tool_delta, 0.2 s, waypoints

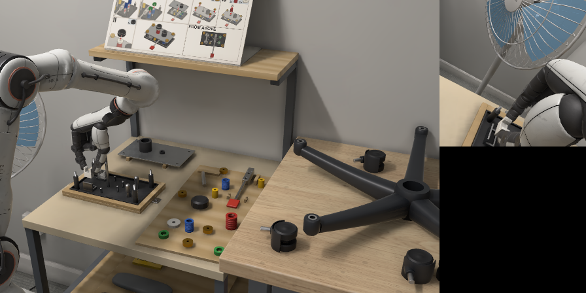R -360 701 1314, -12 99 -4, -90 -10 43, 8, tips 22 45 177, 22 85 178, 10 64 89, -14 60 80, -31 59 72. Base. Camera 785, 0 44 90, 100 -1 0

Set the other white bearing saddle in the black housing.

R500498506499500501492t502519494i503483494m500499500r500500500l501499501 B500500500
